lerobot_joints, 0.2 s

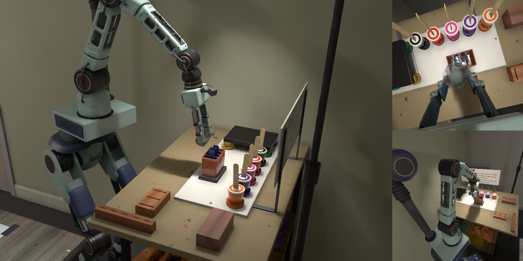R joints -13 17 3 114 -1 35 0, 504 131 159, 23 7 -97, 28 -96 0, 49. Torso joints 327. Base. Camera 1317 -922 775, -57 71 -41, 77 64 2
{"j1.pos": -12.9, "j2.pos": 17.2, "j3.pos": 2.6, "j4.pos": 114.0, "j5.pos": -0.5, "j6.pos": 35.0, "j7.pos": -0.4, "grip.pos": 35, "t1.pos": 327.3, "forward.pos": 0.0, "left.pos": 0.0, "turn_left.pos": 0.0}

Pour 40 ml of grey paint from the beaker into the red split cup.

{"j1.pos": -20.5, "j2.pos": 13.6, "j3.pos": -0.3, "j4.pos": 123.4, "j5.pos": -5.9, "j6.pos": 24.3, "j7.pos": 12.7, "grip.pos": 28, "t1.pos": 327.2, "forward.pos": -0.1, "left.pos": 0.0, "turn_left.pos": 0.0}
